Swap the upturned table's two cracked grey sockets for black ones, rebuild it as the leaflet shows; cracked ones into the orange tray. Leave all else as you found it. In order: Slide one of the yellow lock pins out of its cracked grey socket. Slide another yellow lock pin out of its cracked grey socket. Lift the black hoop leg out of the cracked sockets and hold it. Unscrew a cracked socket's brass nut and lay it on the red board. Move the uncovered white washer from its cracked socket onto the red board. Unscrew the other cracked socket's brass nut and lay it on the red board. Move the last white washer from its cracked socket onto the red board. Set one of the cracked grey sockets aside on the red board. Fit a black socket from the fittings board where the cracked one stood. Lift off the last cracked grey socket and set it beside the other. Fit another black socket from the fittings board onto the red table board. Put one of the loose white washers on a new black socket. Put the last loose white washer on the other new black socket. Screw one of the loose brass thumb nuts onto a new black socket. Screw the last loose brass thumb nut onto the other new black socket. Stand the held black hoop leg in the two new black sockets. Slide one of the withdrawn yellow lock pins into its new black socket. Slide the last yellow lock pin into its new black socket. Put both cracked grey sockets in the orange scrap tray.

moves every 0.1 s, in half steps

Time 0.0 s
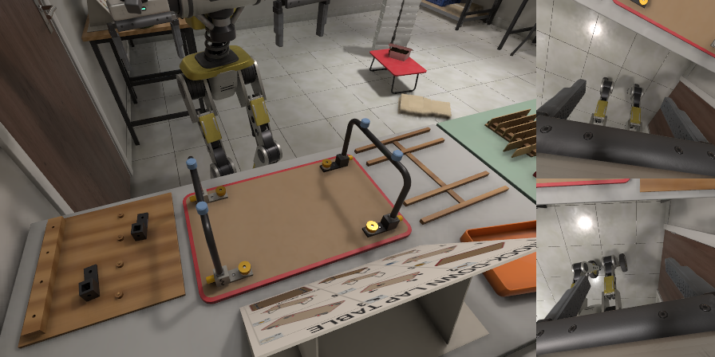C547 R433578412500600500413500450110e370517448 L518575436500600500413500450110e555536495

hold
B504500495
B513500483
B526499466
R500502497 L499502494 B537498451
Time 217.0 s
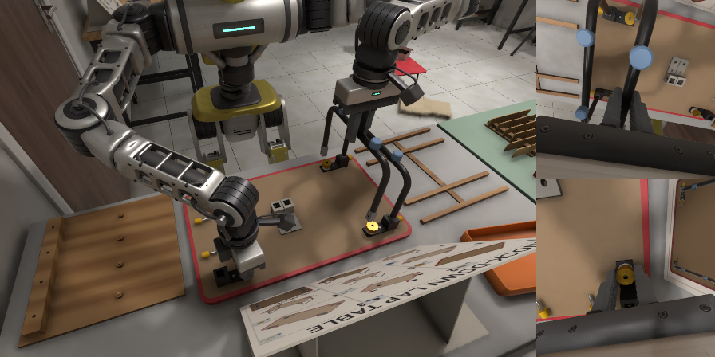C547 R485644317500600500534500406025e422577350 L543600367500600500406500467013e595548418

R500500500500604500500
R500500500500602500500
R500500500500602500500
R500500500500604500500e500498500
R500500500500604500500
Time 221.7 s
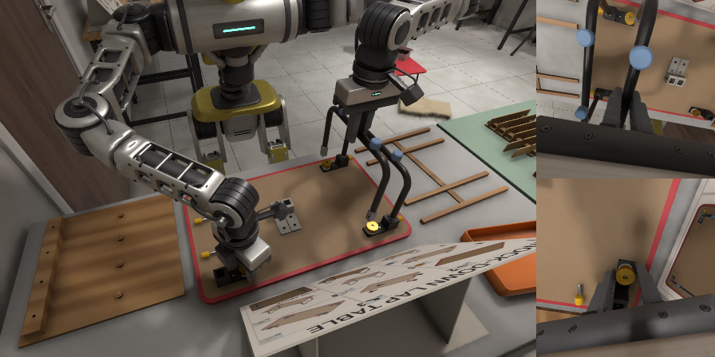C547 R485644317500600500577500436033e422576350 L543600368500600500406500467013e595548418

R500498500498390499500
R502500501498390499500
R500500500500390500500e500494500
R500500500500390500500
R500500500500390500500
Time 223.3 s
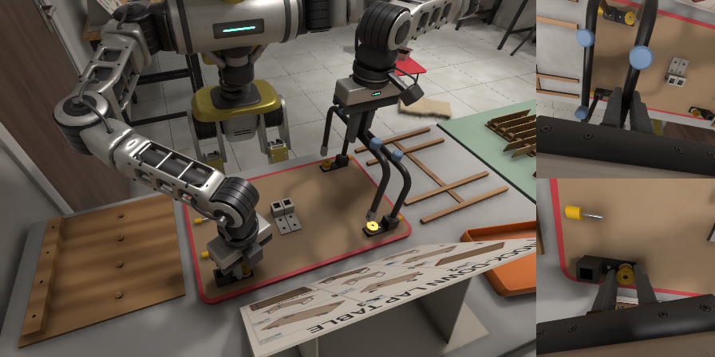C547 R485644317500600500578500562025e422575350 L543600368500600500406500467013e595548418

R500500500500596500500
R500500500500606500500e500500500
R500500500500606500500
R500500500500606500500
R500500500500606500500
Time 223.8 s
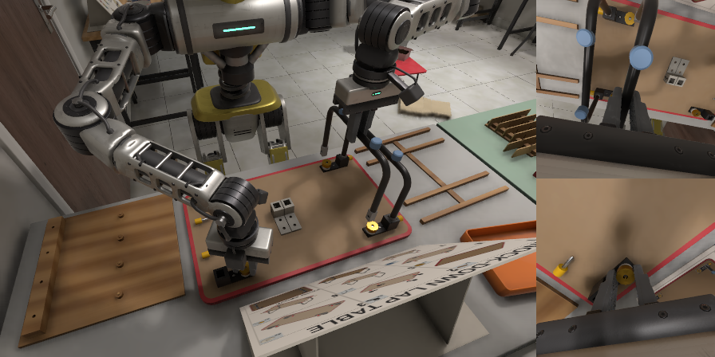C547 R485644317500600500596500472025e422576350 L543599367500600500406500467013e595548418

R500500500500606500500e500500500
R500500500500606500500
R500500500500606500500
R500500500500606500500
R500500500500606500500e500502500
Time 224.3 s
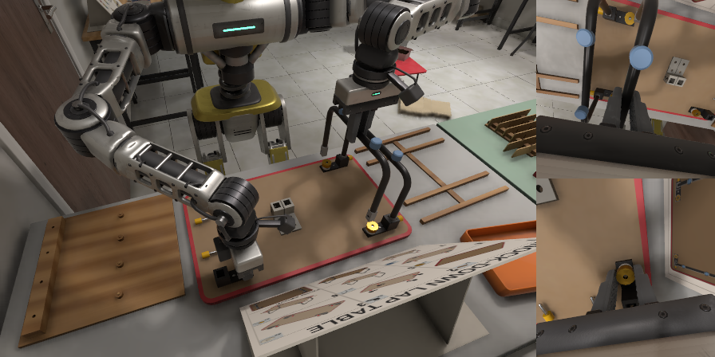C547 R485644317500600500528500404025e422577350 L543600368500600500406500467013e595548418

R500500500500606500500
R500500500500606500500
R500500500500606500500e500500500
R500500500500606500500
R500500500500606500500
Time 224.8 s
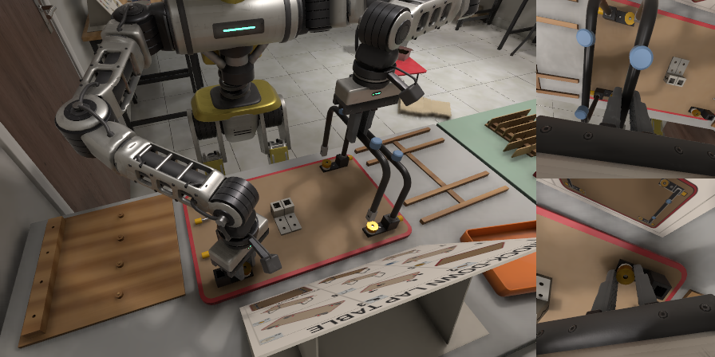C547 R485644317500600500434500425025e422578350 L543599368500600500406500467013e595548418

R500500500500608500500
R500500500500608500500e500502500
R500500500500606500500
R500500500500606500500
R500500500500606500500
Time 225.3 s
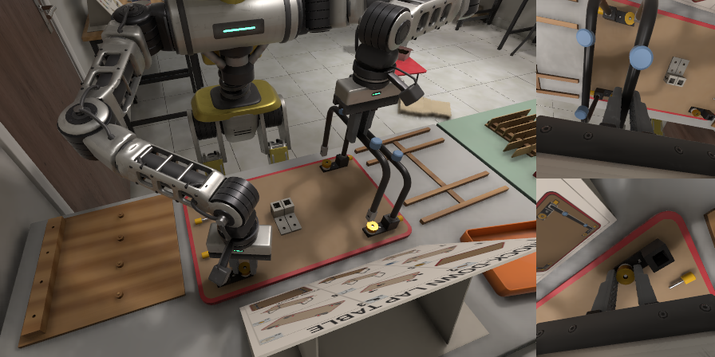C547 R485644317500600500401500516025e422580350 L543600368500600500406500467013e595548418

R500500500500606500500e503502500
R500500500500606500500
R500500500500606500500
R500500500500608500500
R500500500500584500500
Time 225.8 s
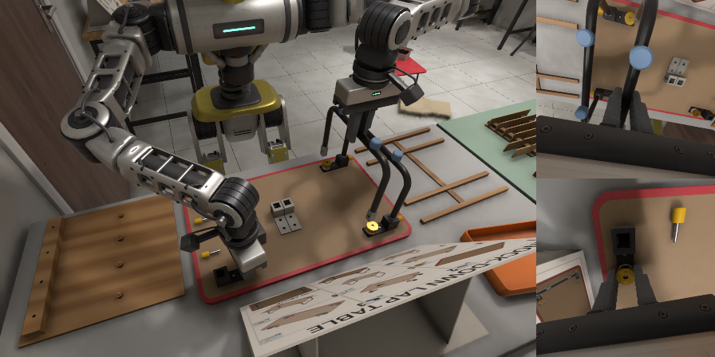C547 R485644317500600500460500592023e422582351 L543599367500600500406500467013e595548418

R500500500500540500500
hold
hold
R500500500500502500510
hold
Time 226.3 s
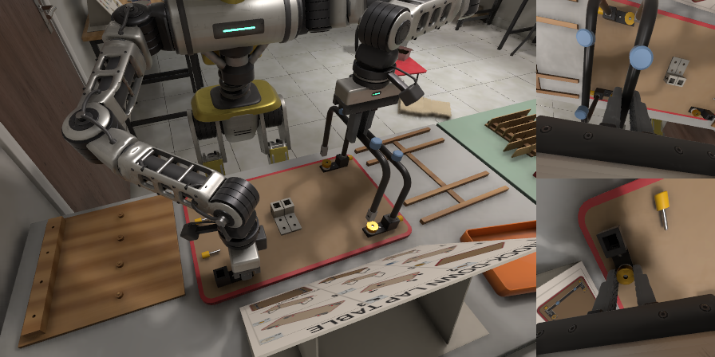C547 R485644317500600500476500597032e422582351 L543600368500600500406500467013e595548418

hold
hold
R500500500500494500500e498492499
R500500500500458500500e498490499
R500498500500418500500
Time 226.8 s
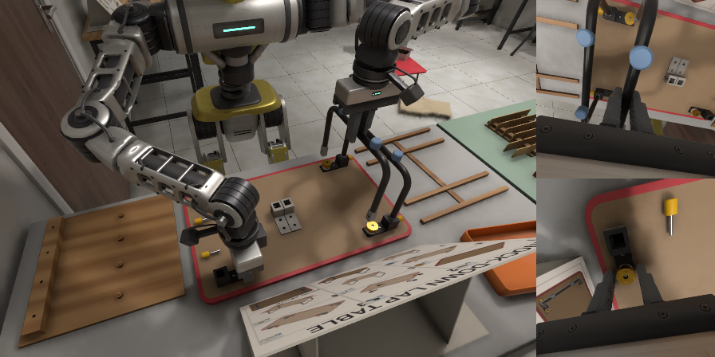C547 R485644317500600500463500593033e422581351 L543599367500600500406500467013e595548418

R500500500500400500500
R500500500500396500500
R500500500500396500500e500490497
R500500500500396500500
R500500500500396500500
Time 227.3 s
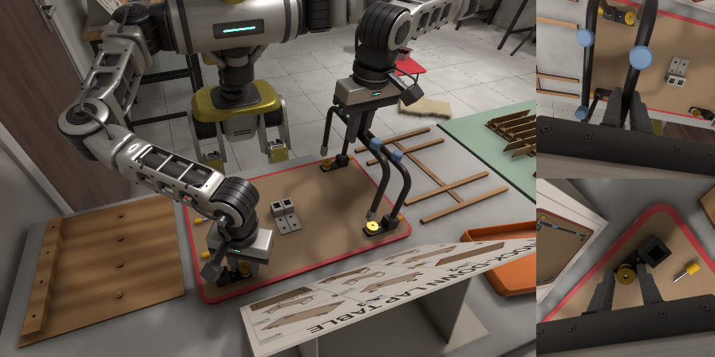C547 R485644317500600500403500523033e422579350 L543600368500600500406500467013e595548418

R500500500500396500500
R500500500500396500500e501492498
R500500500500396500500
R498500499500396500500
R498500499502404501500
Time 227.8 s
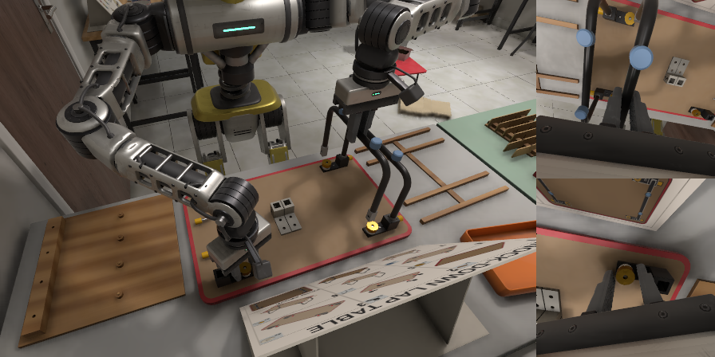C547 R485644317500600500434500425033e422578350 L543599367500600500406500467013e595548418

R500500500502440501500
hold
hold
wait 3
R499500502
hold
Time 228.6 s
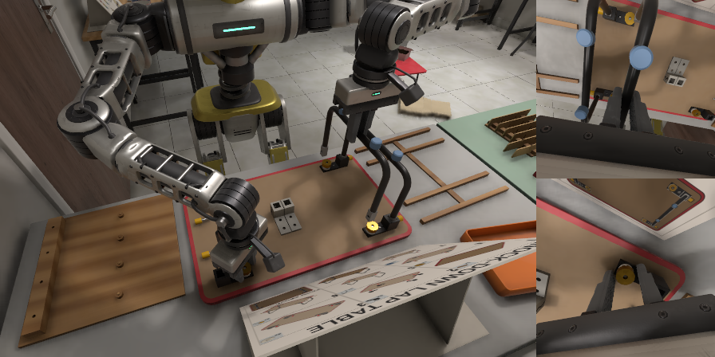C547 R485644317500600501448500415033e422578350 L543600368500600500406500467013e595548418

hold
hold
R500500500500500500467
hold
hold
hold
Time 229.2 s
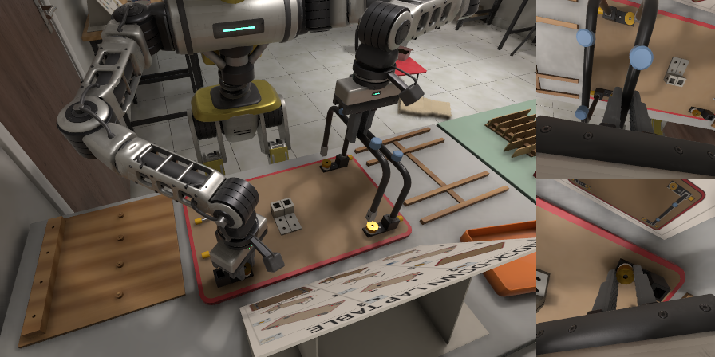C547 R485644317500600501448500415023e422578350 L543599368500600500406500467013e595548418

R500500500498514499500e500492497
R500500500498540499500
R500500500500562500500
R500500500500568500500
R500500500500554500500
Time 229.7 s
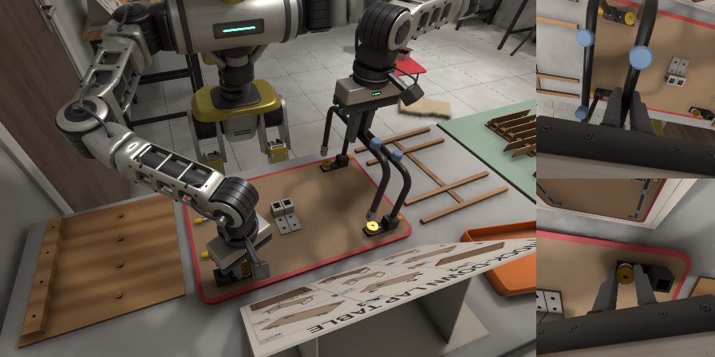C547 R485644317500600500421500439024e422578350 L543599368500600500406500467013e595548418

R500500500500530500500
hold
hold
R500500500500502500510
hold
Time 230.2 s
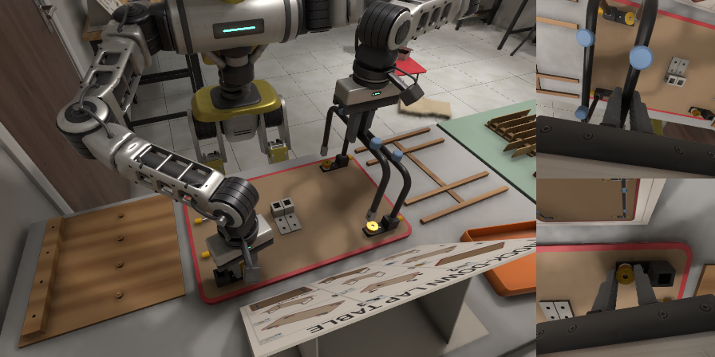C547 R485644317500600500414500448035e422579350 L543599367500600500406500467013e595548418

hold
hold
R500496500
R500476500
R499458502
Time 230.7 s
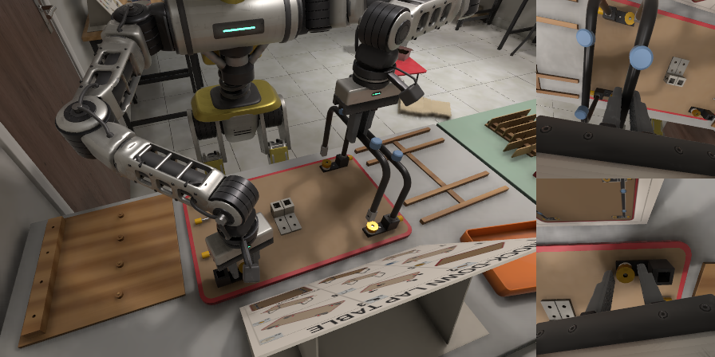C547 R485642317500600500414500449034e422578350 L543600367500600500406500467013e595548418

R494456501498494499500
R486466502497484498500
R473480503492470494500
R462494504490456490500e435492507
R451502506489444487500e417496516
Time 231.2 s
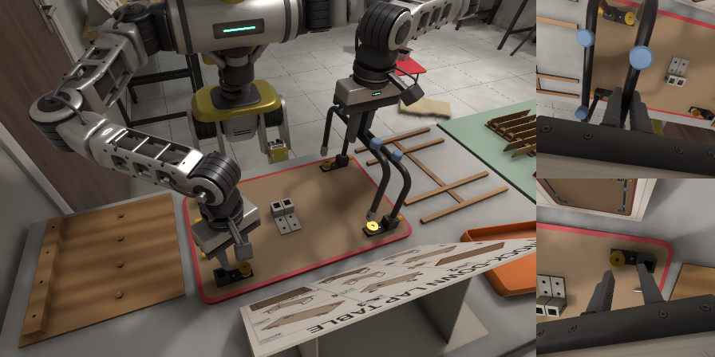C547 R481635318504600496424500435034e411574351 L543600368500600500406500467013e595548418

R442502507487434483500e409500523 L496498499
R440502508489432482500 L479498492
R438500507490430480500 L453498483
R438502507494430478500 L426500473
R441502506498432479500 L406500466
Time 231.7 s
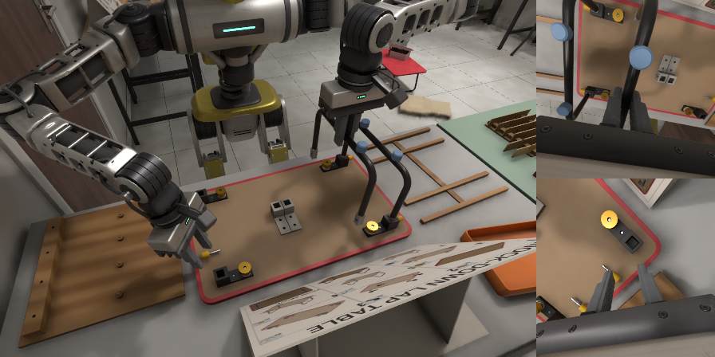C547 R463635320527596495482500402034e387575360 L534599364500600500406500467013e589547410

R444502506500434480500 L394500462
R449500505501440481500 L390500461e416486426
R459500505502454484500 L388498460e408486433
R472500504503468490500 L388498460e403492439
R486500502501482496500 L388500460e399498446
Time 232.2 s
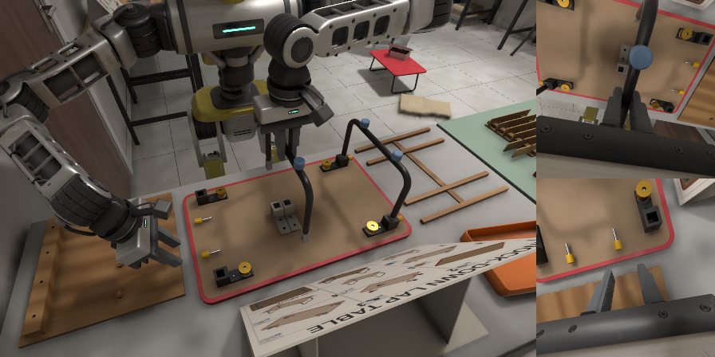C547 R452635322540591511528500404034e379577366 L507599355500600501406500467013e565544391

L389500458e394500455
L389498458
L391498460
L400498464
L415500470
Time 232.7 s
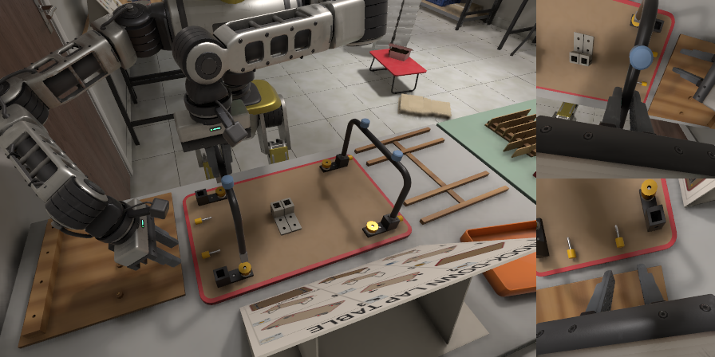C547 R451635322540591514533500406034e379577366 L474599343500600501406500467013e535545382

L439508478
L465516484
L484526491
L495530496
L500526500500498500500
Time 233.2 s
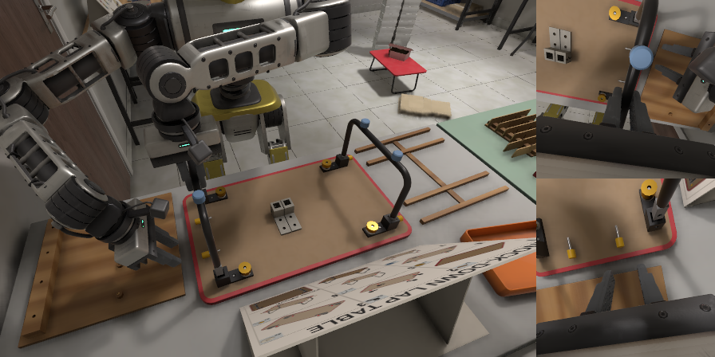C547 R451635322540591514533500406034e379577366 L464605340500600500406500467013e523550381

L501516498
L503508500
hold
hold
L500498500
L500500500
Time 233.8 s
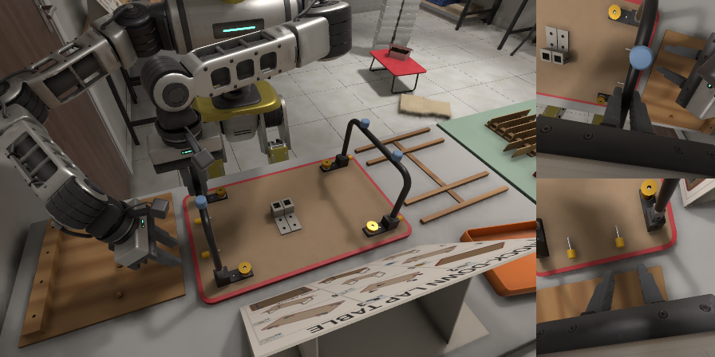C547 R451635322540591514533500406034e379577366 L464607339500600500406500466013e524551381

L500510500
L500520500
L500522500
L500520500
L500512500
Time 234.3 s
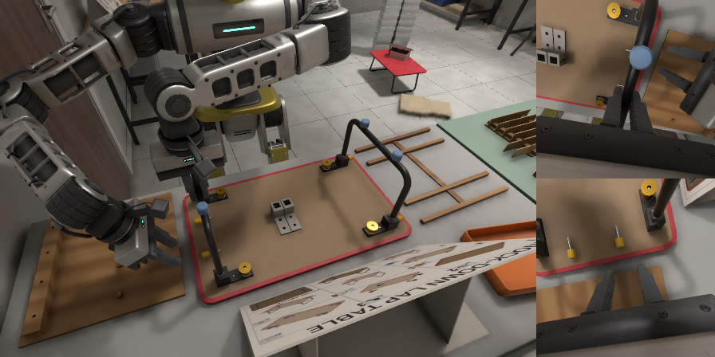C547 R451635322540591514533500406034e379577366 L464611339500600500406500466013e524553380

hold
hold
R500500500500500500496 L500504500500500500532
hold
hold
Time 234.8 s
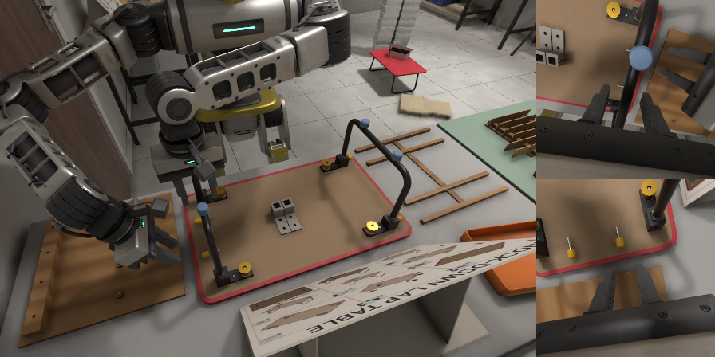C547 R451635322540591514533500406030e379577366 L464613339500600500406500466045e524554380

hold
L500486500
L500464500
L502444501
L503434502
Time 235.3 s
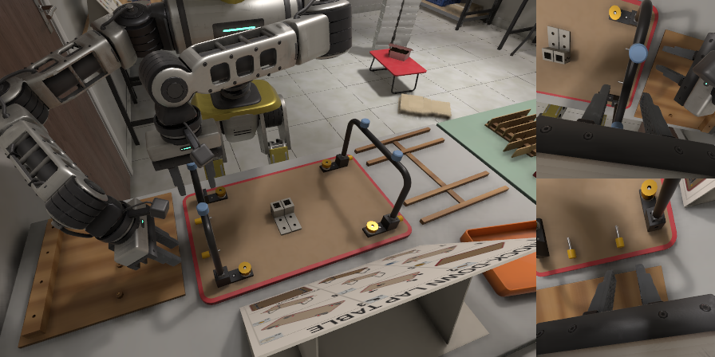C547 R451635322540591514533500406030e379577366 L465604340500600500406500466045e524550381

L512440507
L526458512
R509506504 L548478523
R526514512500502500500 L573490536
R536520519 L591494545
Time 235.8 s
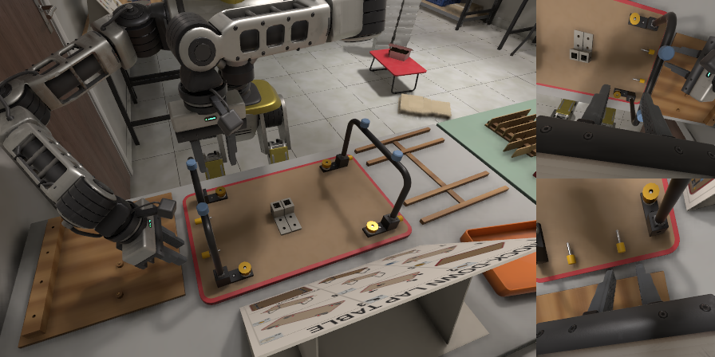C547 R454637323540591513532500405030e380578365 L478595346500600500406500467045e537544382

R537520520500502500500 L601494549e613484525
R528514513500502500500 L601494549e607486534
R512506507500502500500 L595496547e596494538
L580496539e577498537
L560496529
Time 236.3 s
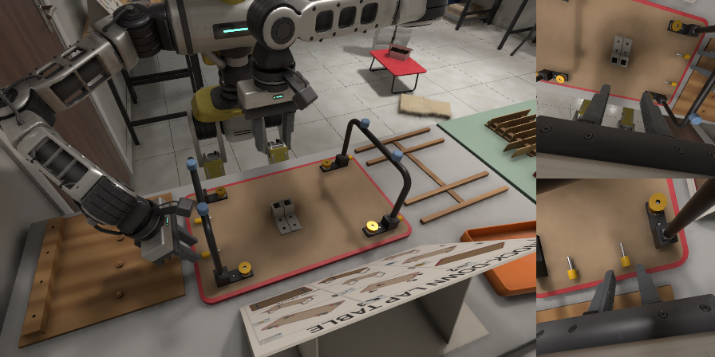C547 R459640326540591513531500405030e382579364 L500594357499600499406499466045e564541391

L536498519
L514500508
hold
hold
R506514502500498500500e510500493
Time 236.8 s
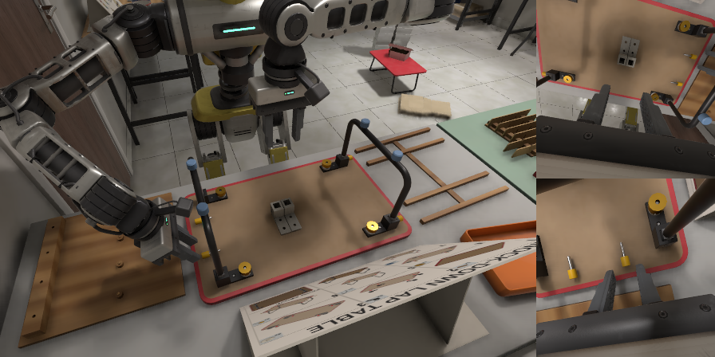C547 R459640326540591513531500405030e381579364 L505594359500600500406500467045e569541394

R515528503500494500500
R516532505
R512528504
R508516503
hold
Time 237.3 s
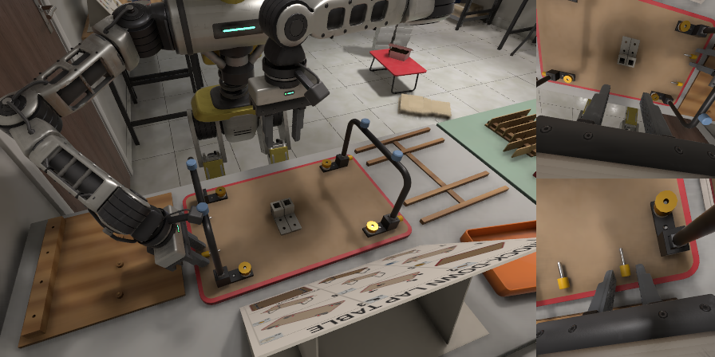C547 R462646327540591514533500406030e385582363 L505594359500600500406500466045e568541394

hold
hold
R500500500500500500470
hold
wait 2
R498494496
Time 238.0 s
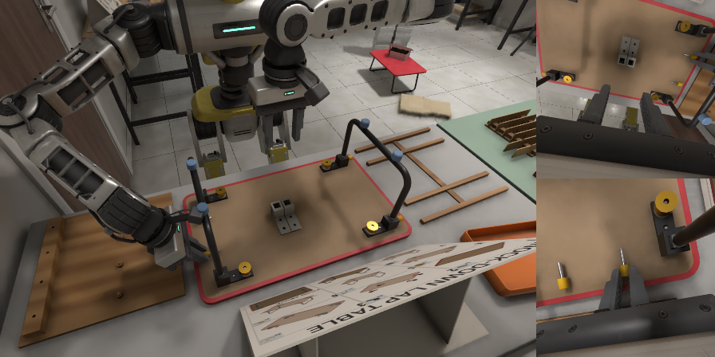C547 R462646327540591514533500406012e385582363 L505594359500600500406500466045e568541394

R496484492
R491480479
R482490460
R483498445
R492500440
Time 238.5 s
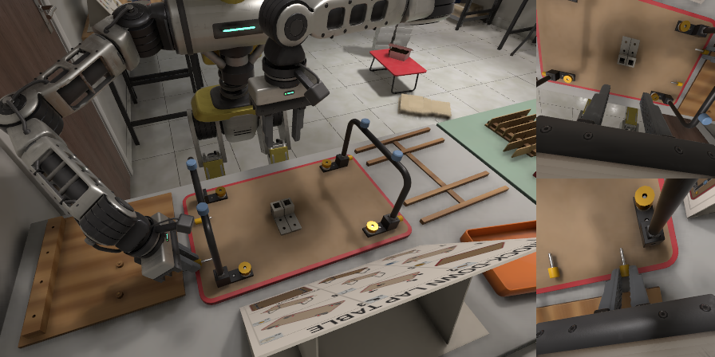C547 R459644319540590514533500406012e387581361 L505594359500600500406500466045e568541394

R501500444
R507500456
R508500471
hold
hold
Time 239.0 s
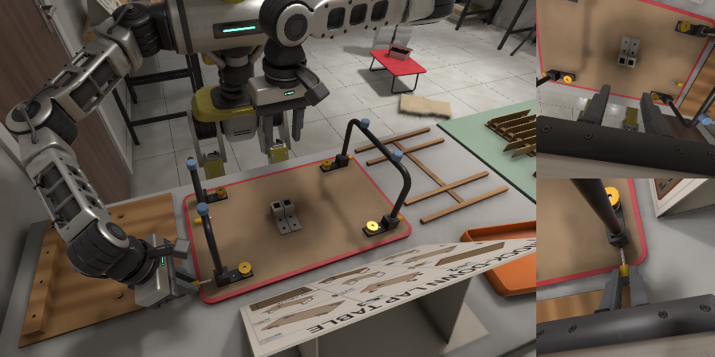C547 R460644309540591514533500406012e395582357 L505594359500600500406500466045e568541394

R500500500
hold
R504500501
R508500503
R514500505
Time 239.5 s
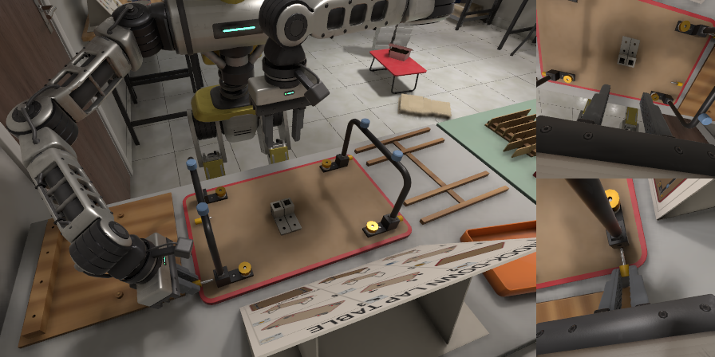C547 R461643309540591514533500406012e395582357 L505594359500600500406500466045e568541394

R518500506
R520500507e509494494
R520500507
R520500507
R517502507
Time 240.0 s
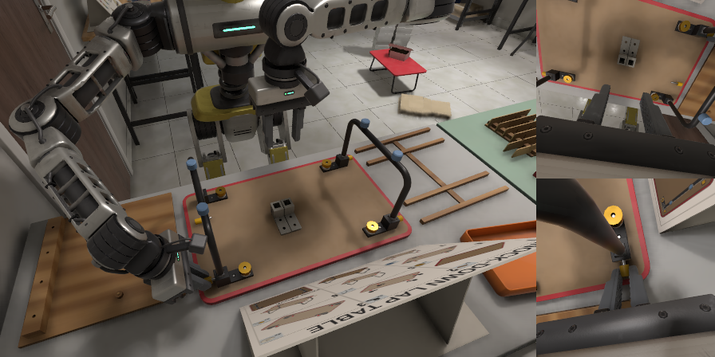C547 R466643311540591514533500406012e397581356 L505594359500600500406500466045e568541393

R514500505
hold
hold
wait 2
R502500501500500500518
hold
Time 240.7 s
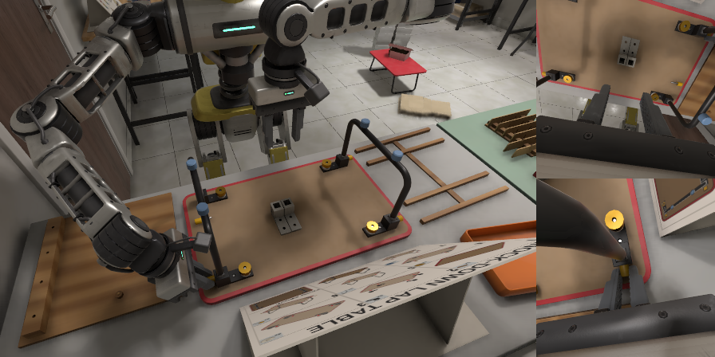C547 R468644311540591514533500406012e398582356 L505594359500600500406500466045e568541393

hold
hold
R494492498
R482480497
R474474506
R472482524
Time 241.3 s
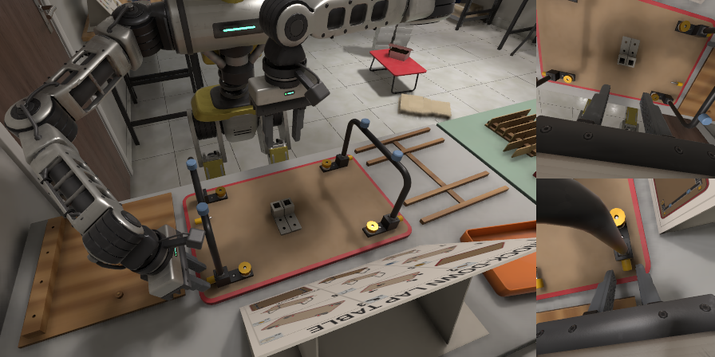C547 R465640312540591514533500406030e395580357 L505594359500600500406500466045e568541393

R472490552
R469496579
R465498596e425486544 L500500500
R463500604e426482550
R465500598
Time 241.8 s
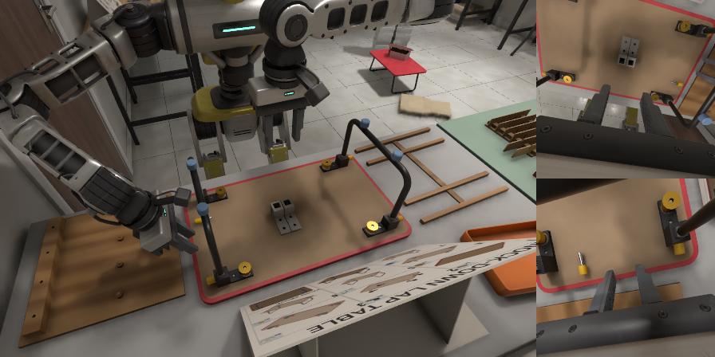C547 R456639333540591513533499406030e377577367 L505594359500600500406500466045e568541394

R469500586 L500500500
R477504565
R485508541
R493506520
R497504508
